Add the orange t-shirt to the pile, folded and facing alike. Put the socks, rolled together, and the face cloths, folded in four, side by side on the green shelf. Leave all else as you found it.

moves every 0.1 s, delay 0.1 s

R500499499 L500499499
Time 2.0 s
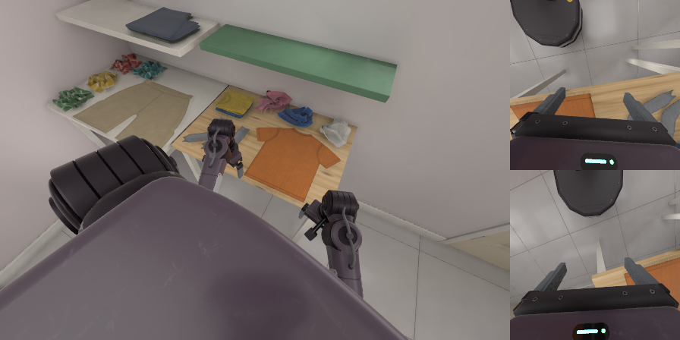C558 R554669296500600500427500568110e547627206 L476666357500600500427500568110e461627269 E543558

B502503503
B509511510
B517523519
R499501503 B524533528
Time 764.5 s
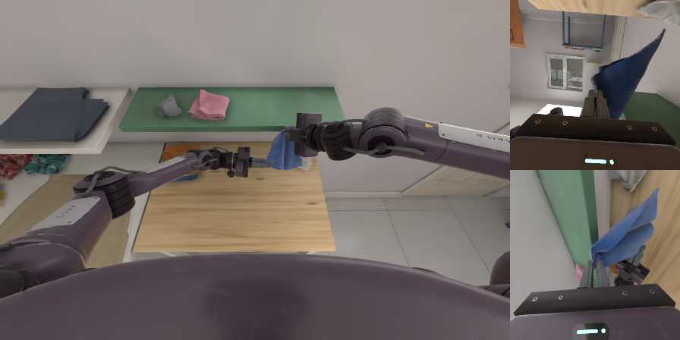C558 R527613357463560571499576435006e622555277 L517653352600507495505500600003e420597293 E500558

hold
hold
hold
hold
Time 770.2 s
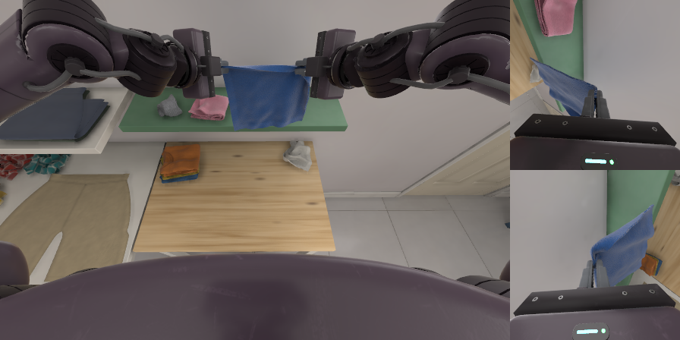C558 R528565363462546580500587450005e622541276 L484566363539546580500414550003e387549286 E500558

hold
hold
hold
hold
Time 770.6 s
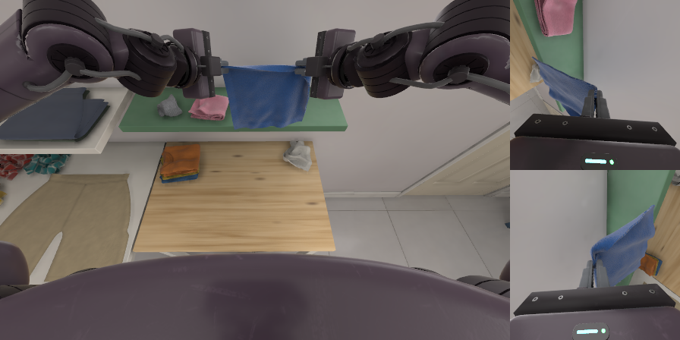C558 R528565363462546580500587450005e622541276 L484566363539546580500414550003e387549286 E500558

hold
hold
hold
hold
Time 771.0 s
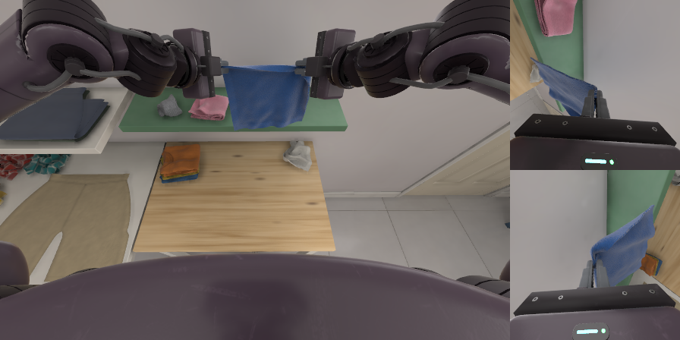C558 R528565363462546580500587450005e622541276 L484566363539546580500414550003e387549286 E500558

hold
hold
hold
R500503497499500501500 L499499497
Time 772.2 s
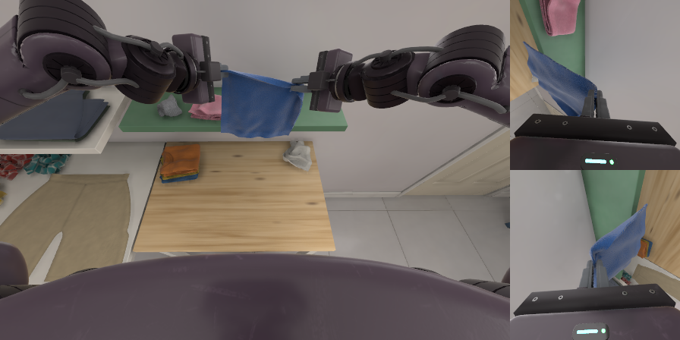C558 R526576359447550568491577437005e626547271 L484566360539546580500413550003e386549285 E500558

R496518493491495509500 L499501493e498496498
R495519493491495510500 L499501493e498496498
R495519493490495511500 L499501493
R493520492489494511500 L499501493
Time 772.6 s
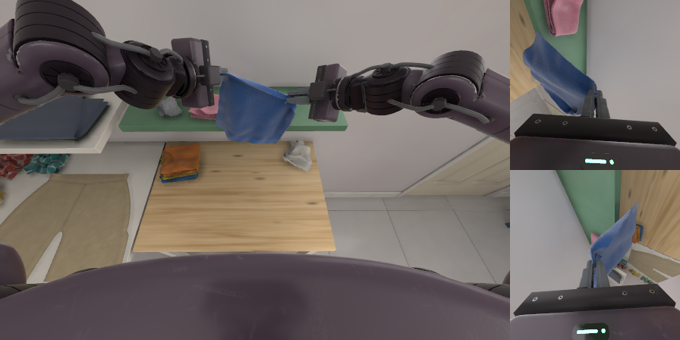C558 R524583357434549557485565426005e627550268 L484567358539546580500414550003e386548284 E500558

R492521493489494511500e499504504 L499502493
R489521493488494512500 L499502493
R488520493488493512500 L499502493
R487521492488493512500 L499502493
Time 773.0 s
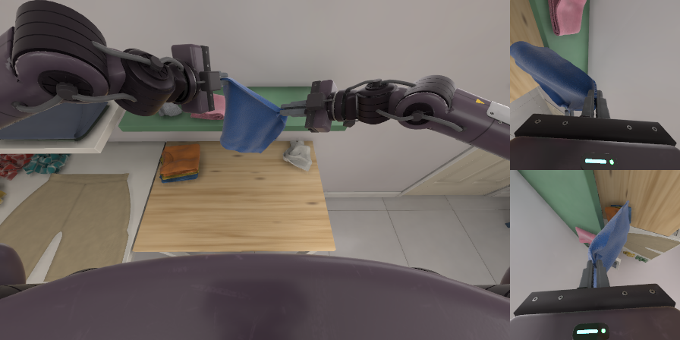C558 R520592355421544542483549415005e627553269 L484568356539546580500414550003e385548284 E500558

R486520493488494512500 L499503494
R486519494488494511500 L499502494
R487517495489494511500 L499501494
R487516495490494510500 L499501495
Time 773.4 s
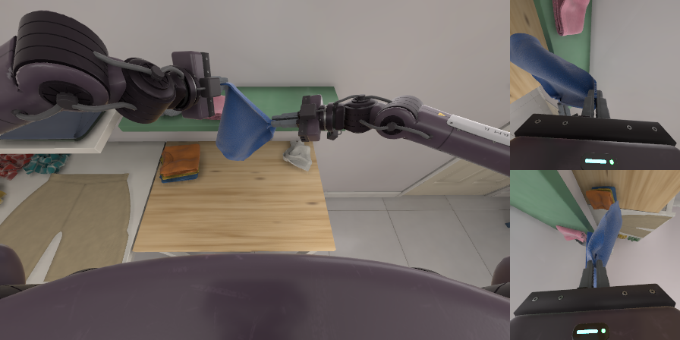C558 R514600353410535526484531406005e624558274 L484570354539546580500414550003e385549283 E500558

R488515496491495509500 L499501496
R489514496491496508500 L499501497
R489513496492496507500 L499500497
R490512497493496506500 L499499496
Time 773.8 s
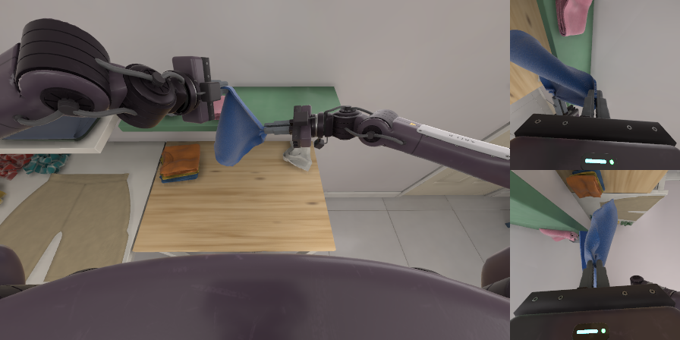C558 R508605351404524516488516402005e620564279 L484572353539547580500414550003e384549282 E500558

R491511498493496506500 L500498497501500500500
R492510498493497506500 L500498498
R493509498494497505500 L500498498
R494509498494497503500
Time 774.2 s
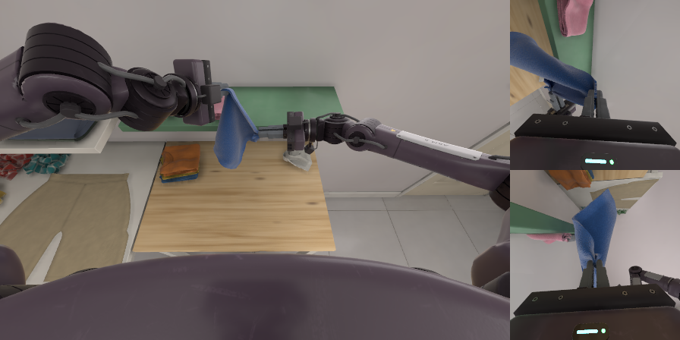C558 R504609351401514508492506400005e616569282 L484573352538547580501414550003e384550282 E500558

R494508498495498503529
L499496498
hold
hold
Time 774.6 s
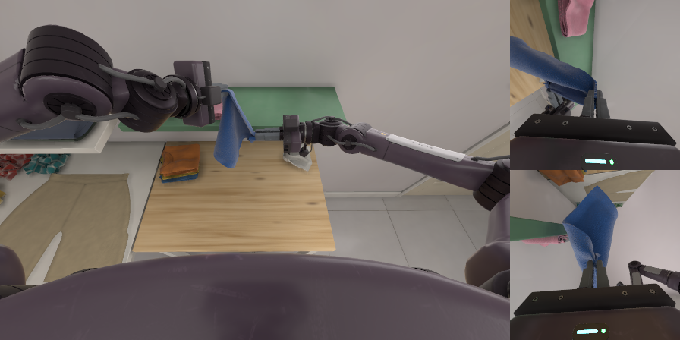C558 R502610351401509505495501400005e614573284 L484573352538547580501414550003e384550282 E500558

hold
R500501499499500499500
R499499499
hold
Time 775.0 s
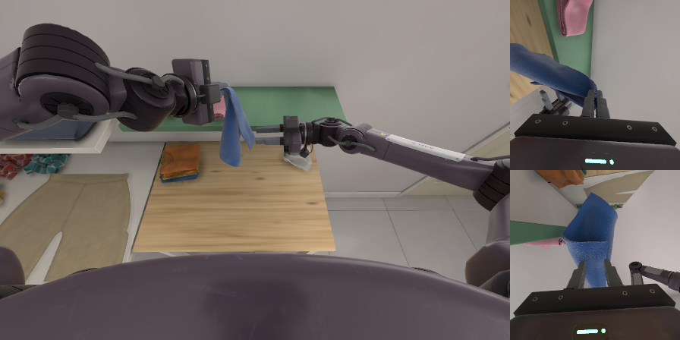C558 R502611351401510505495500400034e613573284 L484572352539546580500413550003e384550282 E500558

hold
hold
hold
hold
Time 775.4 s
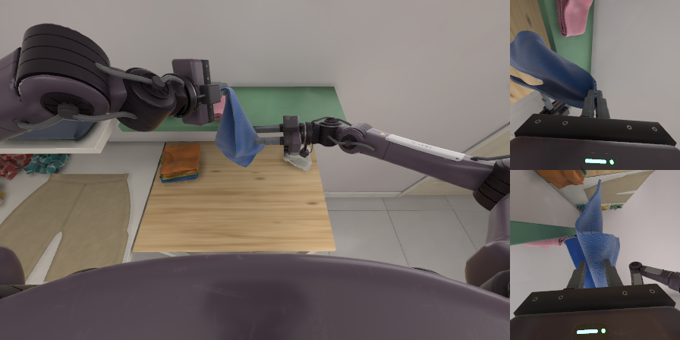C558 R502611351401511505495500400034e614573284 L484572352539546580500413550003e384550282 E500558

R501499498
R505500498
R509502498
R512504498
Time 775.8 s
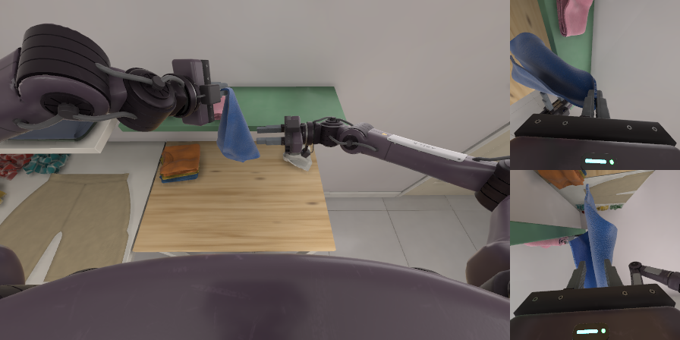C558 R504612351401511505495500400034e614573284 L484572352539546580500413550003e384550282 E500558

R514505498
R515507498
R515508498
R514509498
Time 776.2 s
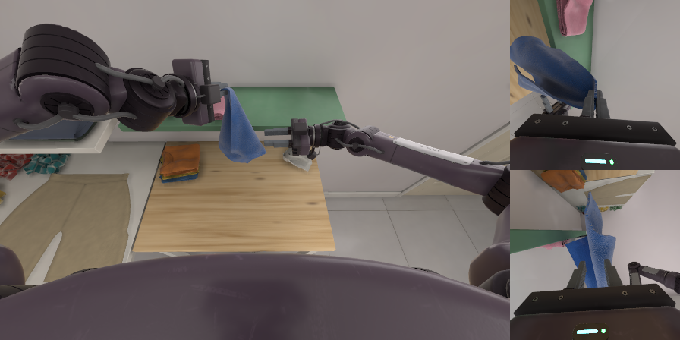C558 R510615350401511505495500400034e616573282 L484572352539546580501413550003e384550282 E500558

R514510498
R513511499
R511512499
R509513498
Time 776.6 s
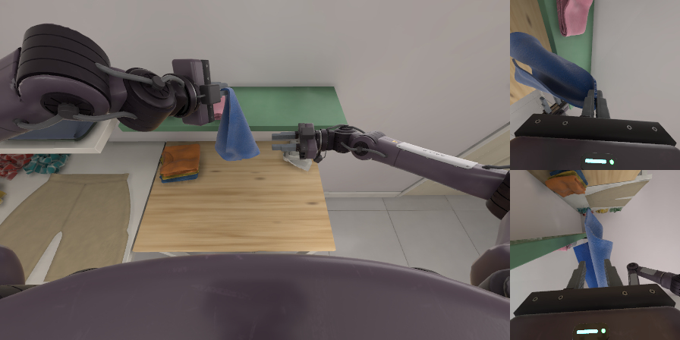C558 R516619350401511505495500400034e617573280 L484572352539546580501413550003e384550282 E500558

R508513498
R506510499
R505508499
R502505499
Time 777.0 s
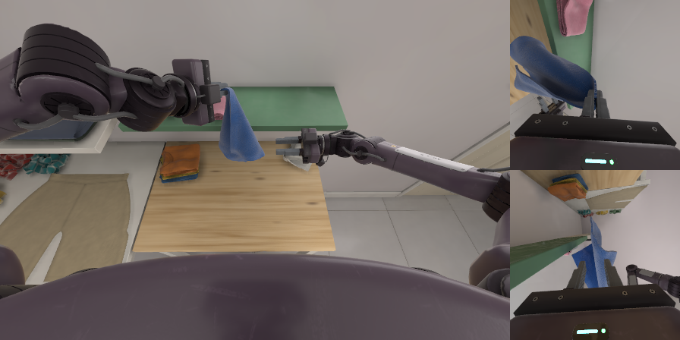C558 R519625350401511505495500400034e616575280 L484572352539546580501413550003e384550282 E500558

hold
hold
hold
R500499498
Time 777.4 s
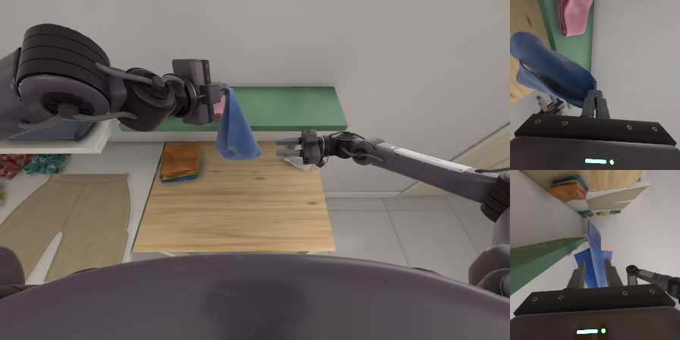C558 R520626350401511505495500400034e616575280 L484572352539546580501413550003e384550282 E500558

hold
hold
R500499499
hold
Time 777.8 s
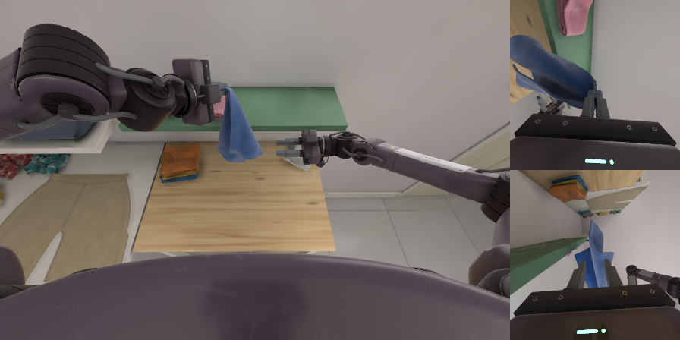C558 R520626350401511505495500400034e616575280 L484572352539546580501413550003e384550282 E500558

hold
hold
hold
hold
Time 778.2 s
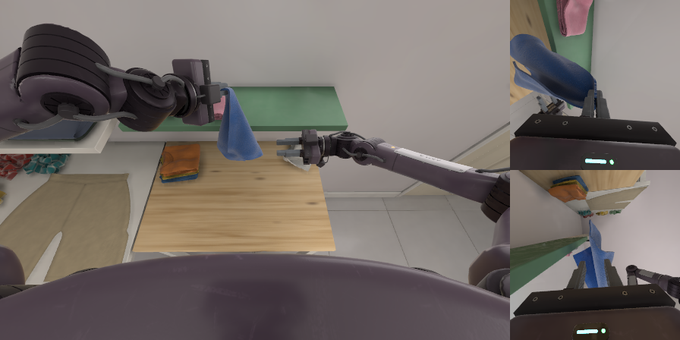C558 R520626350401511505495500400034e616575280 L484572352539546580501413550003e384550282 E500558

hold
hold
hold
hold
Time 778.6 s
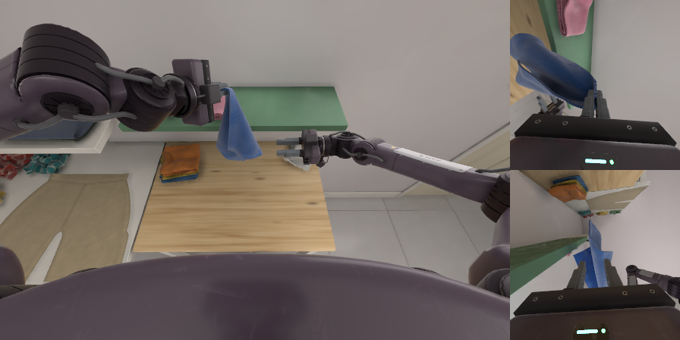C558 R520626350401511505495500400034e616575280 L484572352539546580501413550003e384550282 E500558

hold
hold
hold
hold
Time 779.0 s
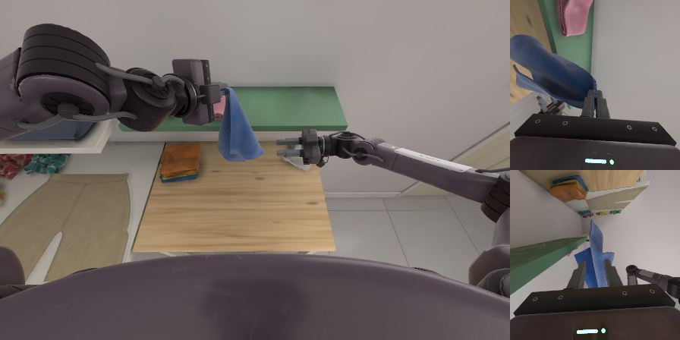C558 R520626350401511505495500400034e616575280 L484572352539546580501413550003e384550282 E500558

hold
hold
hold
hold
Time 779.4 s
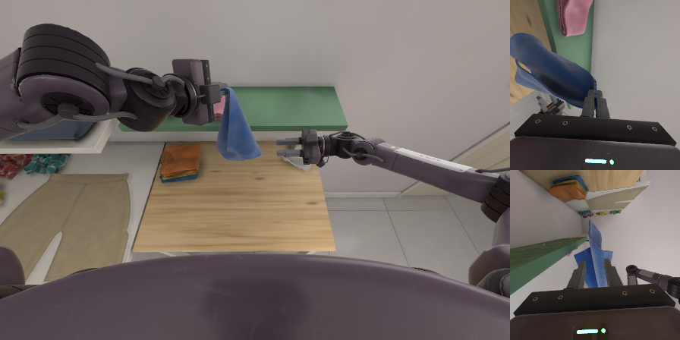C558 R520626350401511505495500400034e616575280 L484572352539546580501413550003e384550282 E500558

hold
hold
hold
hold
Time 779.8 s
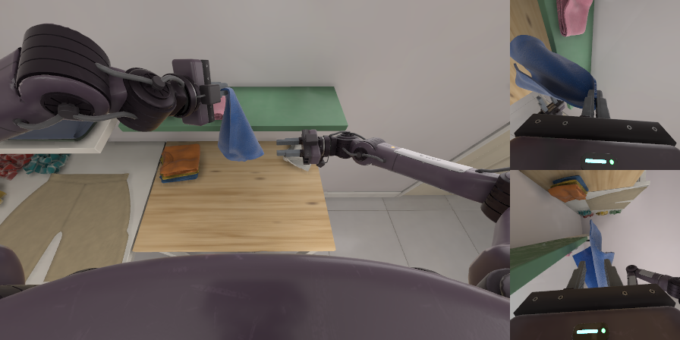C558 R520626350401511505495500400034e616575280 L484572352539546580501413550003e384550282 E500558

hold
hold
hold
hold
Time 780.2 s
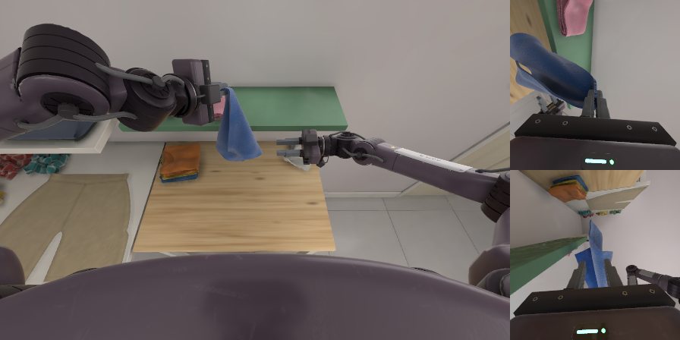C558 R520626350401511505495500400034e616575280 L484572352539546580501413550003e384550282 E500558

hold
hold
hold
hold
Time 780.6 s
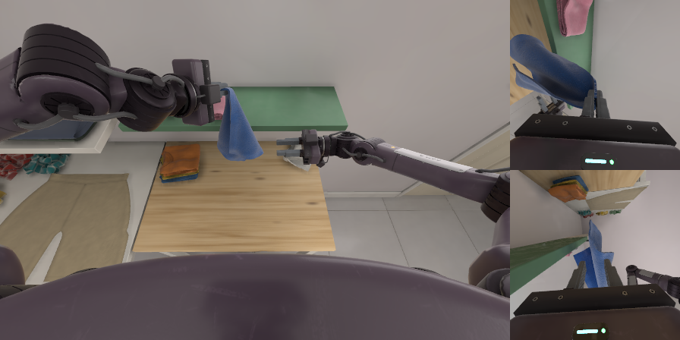C558 R520626350401511505495500400034e616575280 L484572352539546580501413550003e384550282 E500558

hold
hold
hold
hold
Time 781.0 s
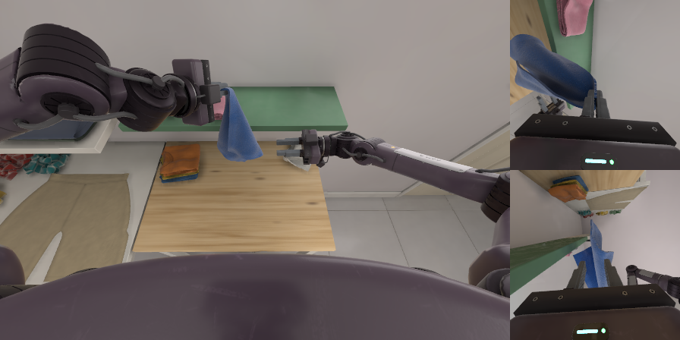C558 R520626350401511505495500400034e616575280 L484572352539546580501413550003e384550282 E500558

hold
hold
hold
hold
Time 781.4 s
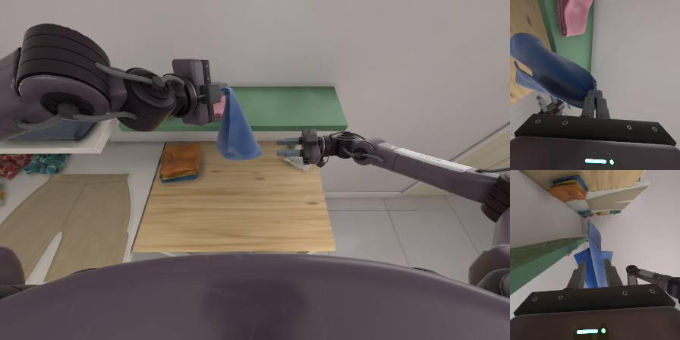C558 R520626350401511505495500400034e616575280 L484572352539546580501413550003e384550282 E500558

hold
hold
hold
hold
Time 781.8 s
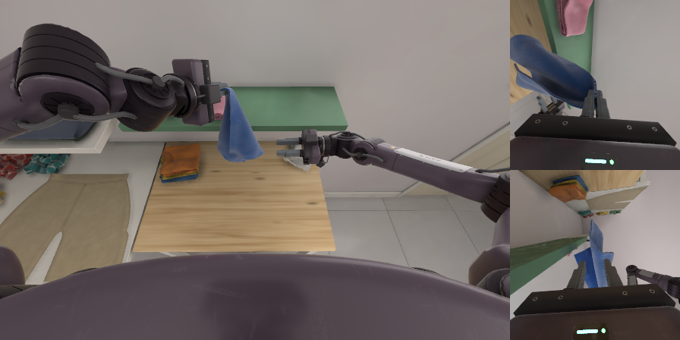C558 R520626350401511505495500400034e616575280 L484572352539546580501413550003e384550282 E500558

hold
hold
hold
hold
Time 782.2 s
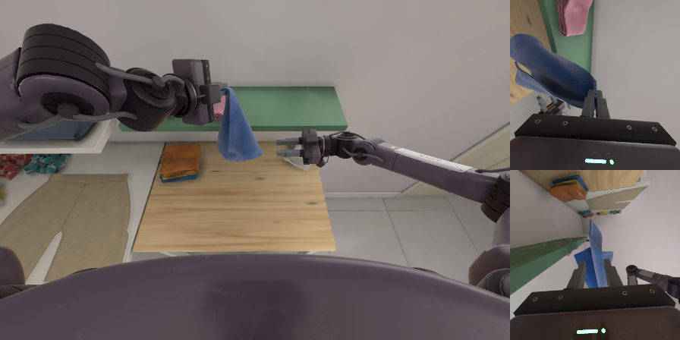C558 R520626350401511505495500400034e616575280 L484572352539546580501413550003e384550282 E500558

hold
hold
hold
R501501497500501500500 L500500499498498498500
R503503496500503500500e501498500 L500502499497496496500
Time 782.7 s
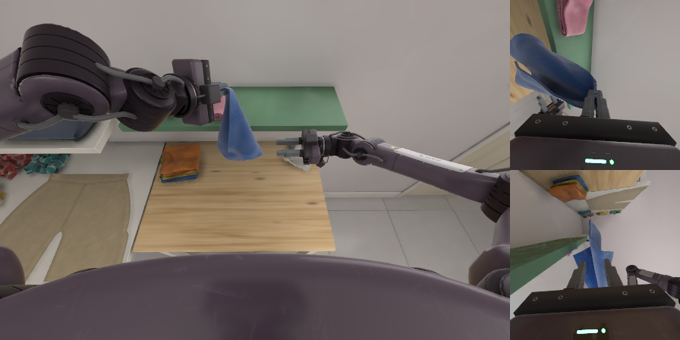C558 R520626350401511505495500400034e616575280 L484572352538546580500414550003e384550282 E500558

R504504496500504500500e503499496 L500502499496495495500
R504503495500504500500 L500503499495494494500
R504505494500505499500 L500503500494493494500
R505505495500505499500 L500503500494493493500
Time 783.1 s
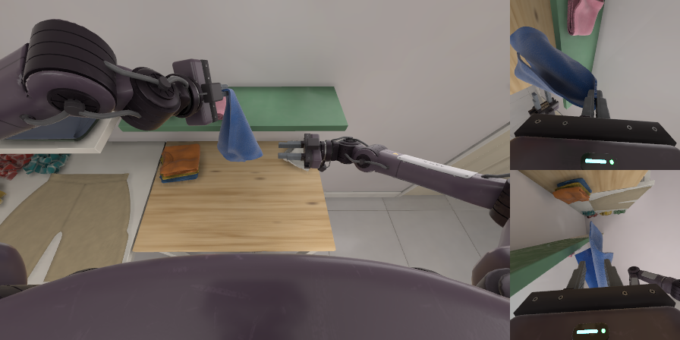C558 R522628349401511511489500401034e618575277 L484574352536549579489418556003e385549284 E500558

R504506494500505500500 L500504500494492492500
R504506494500506500500 L500505500493492492500
R504507493500507500500 L500505500493492491500
R504507493500507499500 L500505500493491491500
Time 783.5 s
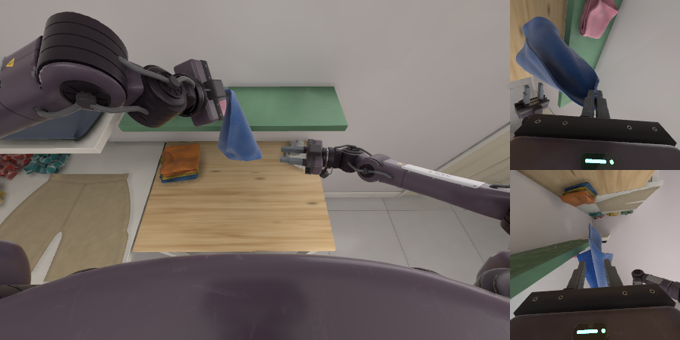C558 R524631347403512520480500402034e620576273 L484576353532553578473426562003e388549288 E500558

R504507493500507499500 L500506500492490491500
R504507493500507500500 L500505501491490490500
R503507493500507500500 L500506501491490490500
R502507493500507499500 L500507500492490490500e505493505
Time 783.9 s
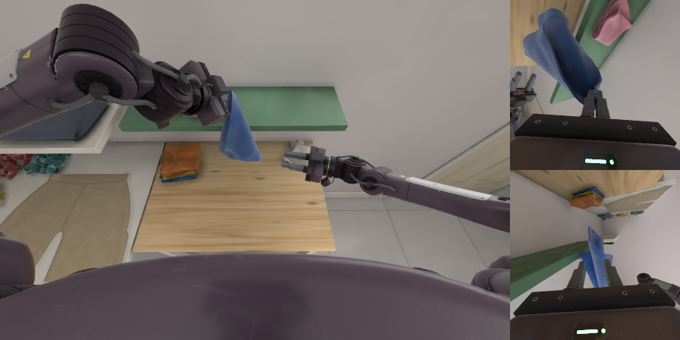C558 R526634344406512530469500405034e622576268 L484579354529558576453440565003e391549291 E500558

R502507493500507499500 L500507500491489489500e504489503
R502507492500508500500 L500506500491489489500e505494504
R501507492500508500500 L500507500491489489500e504494503
R501507492500508499500 L500508500491489489500e503493502
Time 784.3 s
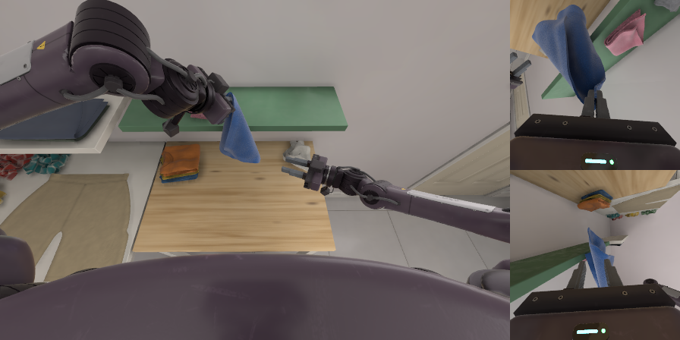C558 R527638341410513541459500409034e624577264 L484582355527564572434457562003e394546293 E500558

R500507493500508499500 L500507500491489488500
R500508492500508500500 L500508500490489488500
R499507492500508500500 L500508501490489489500
R498507492500509499500 L500508501491489489500
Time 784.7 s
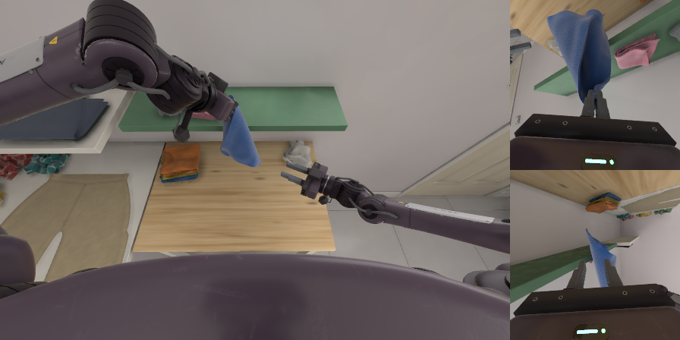C558 R527641339416514552448500415034e624578261 L485586356526570567419479554003e395545294 E500558

R497506493500509500500 L500508500491489489500
R497506493500508500500 L500508500491489489500
R497506493500508500500 L500508499491489489500
R497507493499508499500 L501509500491489488500
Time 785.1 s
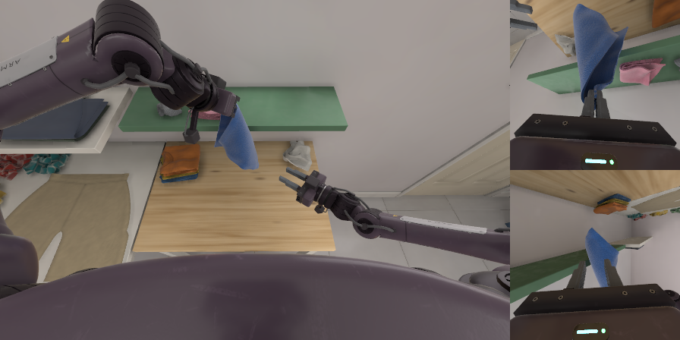C558 R526645336423514562437500422034e624581259 L485590356527574561409500541003e396547295 E500558

R496506493499508499500 L501508500491489489500
R495505493500508500500 L500508500491490489500
R495506493500507500500 L500508500492490490500
R495505493500507500500 L500508500492490490500
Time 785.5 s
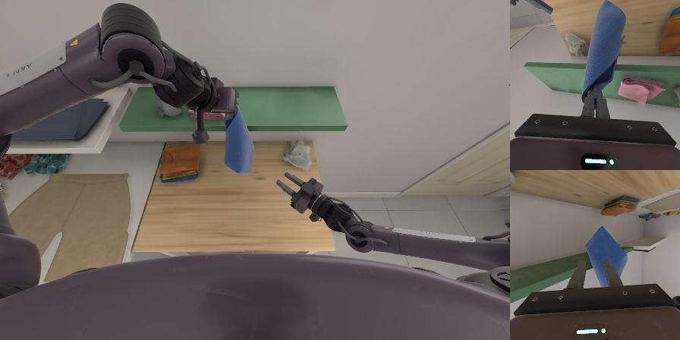C558 R525648333431516571428500430034e622585258 L486594357531578555405520524003e396551296 E500558

R494505494500507499500 L501508500492491490500
R494505494500507499500 L501508499492491491500
R494504494500506500500 L501507499493491491500e498504499
R494504494500506500500 L501507500493492491500
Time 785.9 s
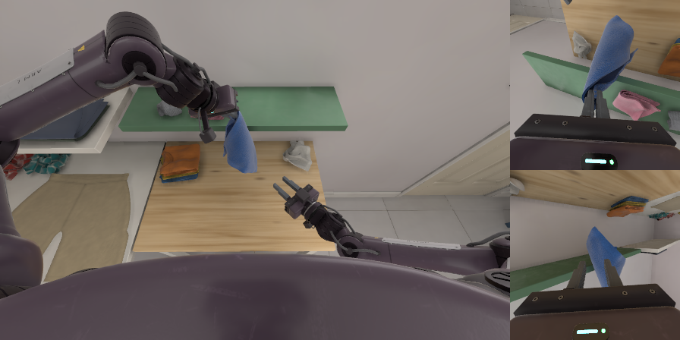C558 R523650331439516578421500438034e620591257 L487598358534579550407536507003e396554295 E500558

R495504495500506500500e492511503 L500506500494493492500
R495503495500506500500 L501506499494493493500
R495503496499505499500 L501505499495493493500e500510499
R495503496499504500500 L501505499495494494500e501510500
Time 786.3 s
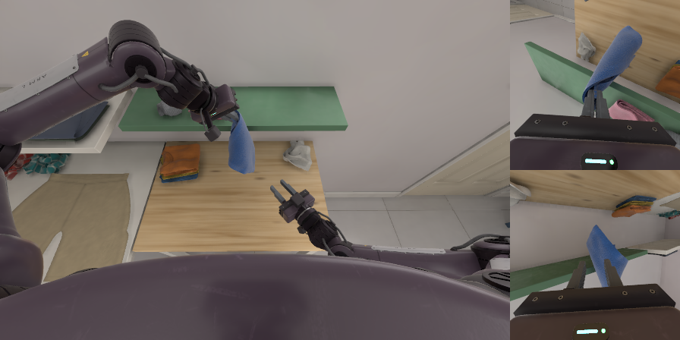C558 R520652329446517583416500445034e616595257 L487601358538580546412546493003e395556295 E500558

R495502496500504500500 L500505499495494495500
R496502496500503500500 L500503499496495495500
R498500498500502500500 L500501499
R499500498
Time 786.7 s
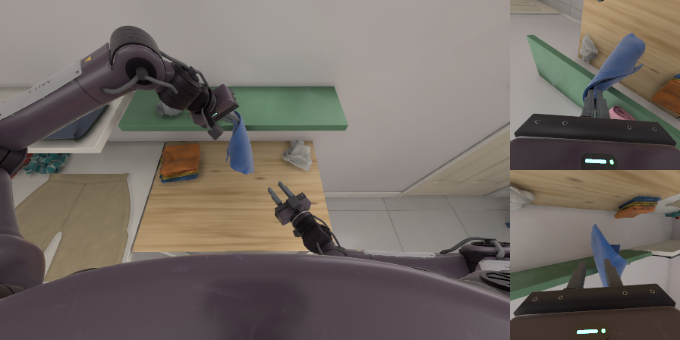C558 R519653328451518585414500450034e614599257 L487603358541580544416552483003e395559294 E500558

hold
hold
hold
hold
